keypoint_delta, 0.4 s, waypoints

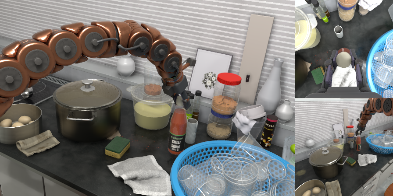R 151 490 963, 35 87 35, 71 0 -70, 32. Camera 725, 2 45 90, 100 -6 0

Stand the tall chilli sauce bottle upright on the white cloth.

R451470477503500496495500503
